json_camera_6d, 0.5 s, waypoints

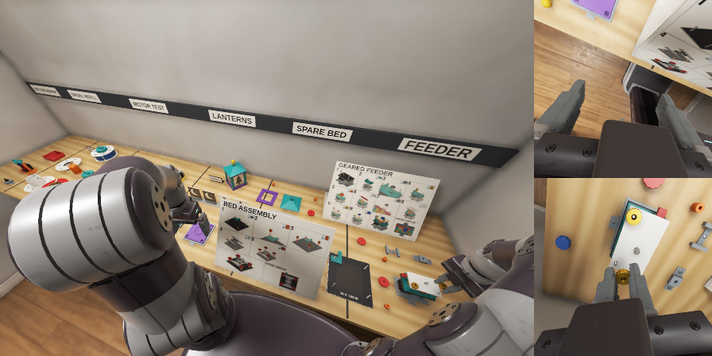R 575 349 577, 0 72 69, -22 -67 71, 19. L -245 166 573, 0 72 69, 100 6 -6, 94. Base. Camera 1586, 0 -73 -69
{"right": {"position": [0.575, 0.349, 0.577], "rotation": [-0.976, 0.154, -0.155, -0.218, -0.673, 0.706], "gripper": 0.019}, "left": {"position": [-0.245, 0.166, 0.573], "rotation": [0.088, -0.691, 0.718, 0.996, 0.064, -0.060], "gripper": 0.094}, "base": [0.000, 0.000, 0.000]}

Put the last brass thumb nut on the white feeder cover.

{"right": {"position": [0.578, 0.366, 0.579], "rotation": [-0.958, 0.200, -0.204, -0.286, -0.656, 0.699], "gripper": 0.000}, "left": {"position": [-0.244, 0.165, 0.573], "rotation": [0.088, -0.691, 0.717, 0.996, 0.064, -0.060], "gripper": 0.094}, "base": [0.000, 0.000, 0.000]}
